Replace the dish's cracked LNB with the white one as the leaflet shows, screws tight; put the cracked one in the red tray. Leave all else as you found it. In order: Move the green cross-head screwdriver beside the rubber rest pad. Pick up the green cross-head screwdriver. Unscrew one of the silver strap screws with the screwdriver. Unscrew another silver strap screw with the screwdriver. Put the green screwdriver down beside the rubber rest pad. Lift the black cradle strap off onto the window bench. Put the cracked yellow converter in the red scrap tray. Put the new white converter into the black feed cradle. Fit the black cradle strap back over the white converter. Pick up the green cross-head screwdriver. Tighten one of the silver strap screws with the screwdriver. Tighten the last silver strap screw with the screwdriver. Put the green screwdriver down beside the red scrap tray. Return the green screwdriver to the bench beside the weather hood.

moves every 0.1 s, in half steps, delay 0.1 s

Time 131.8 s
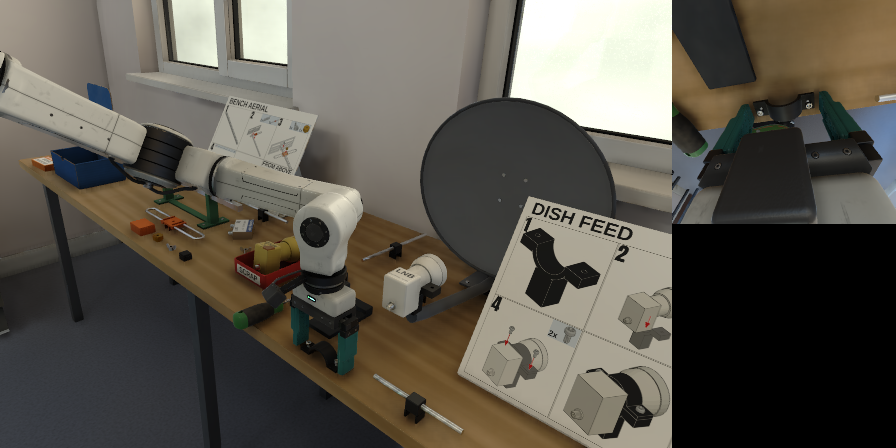C524 R501634417500600500572500431094e429561457

hold
hold
R500500500500500500493
hold
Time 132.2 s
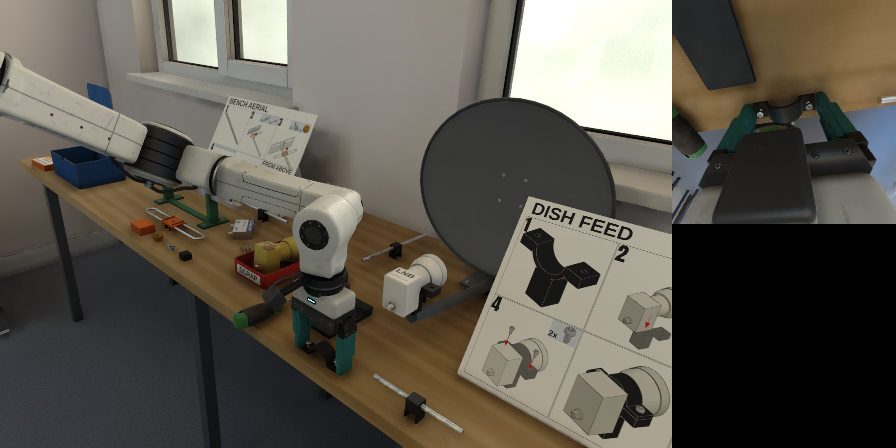C524 R501634417500600500572500431087e429561457

R500500500500500500493
hold
R498500500500500500493
hold
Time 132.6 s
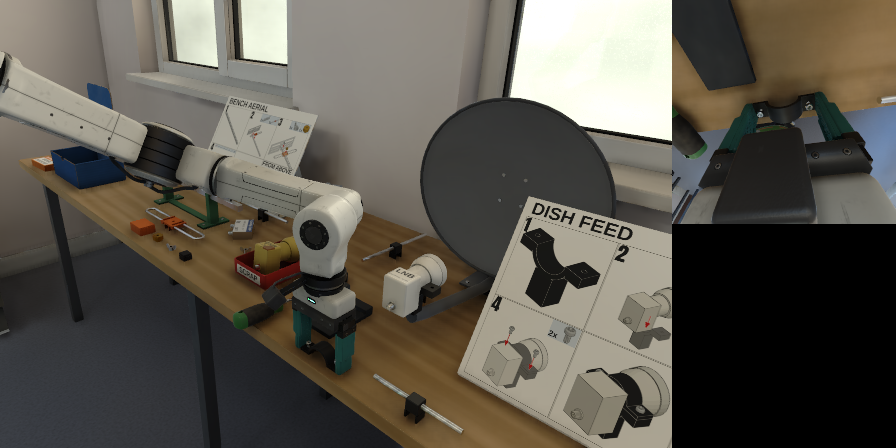C524 R501634417500600500572500431083e429561457

R500500500
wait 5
R500502500
hold
hold
R500484500
R500464500
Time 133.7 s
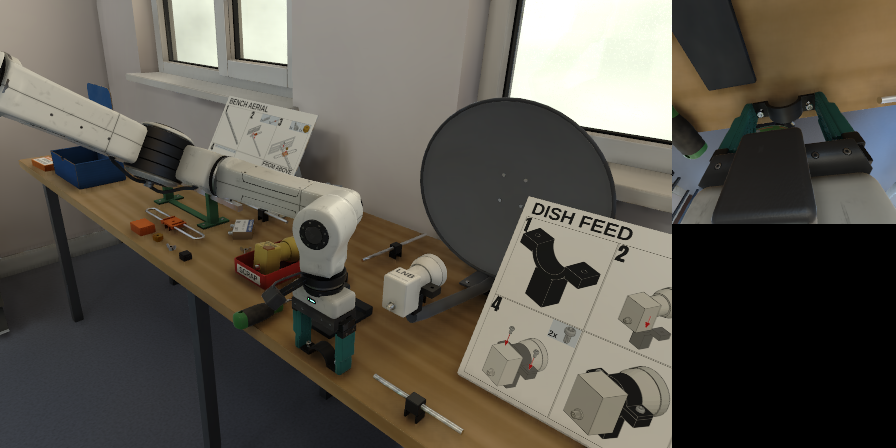C524 R501634418500600500572500431083e429561457

R500434500
R500410500e508462523
R500384500e512448526
R500372500e516440525
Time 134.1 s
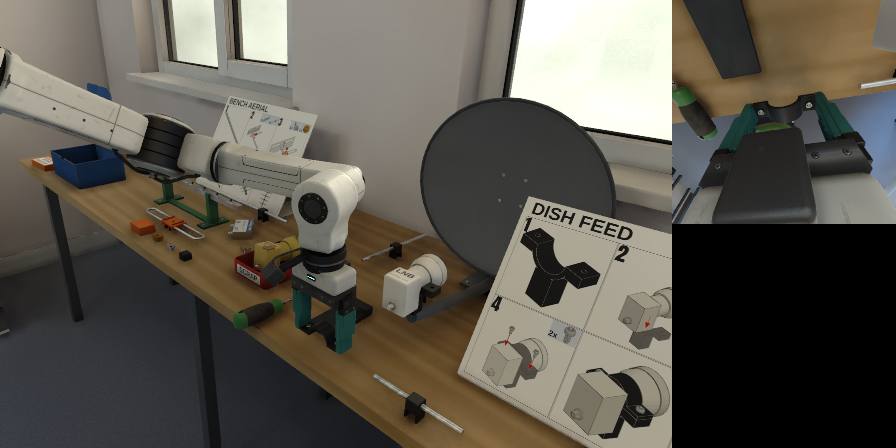C524 R501621418501600500572500431083e430556460

R508372500e523438517
R521384503e530440505
R549410509e540444488
R577440514e554448469
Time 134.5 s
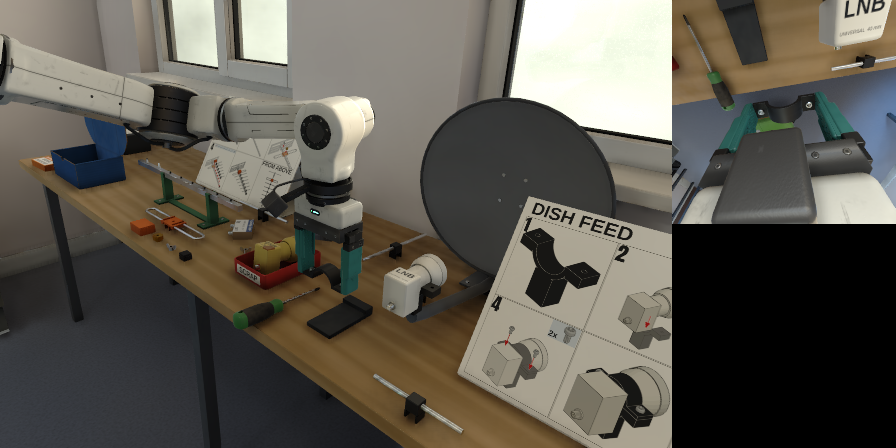C524 R503595418501600500572500431083e435543464

R605470518e566454447
R618490521e568458432
R608506522500502498500
R589512518
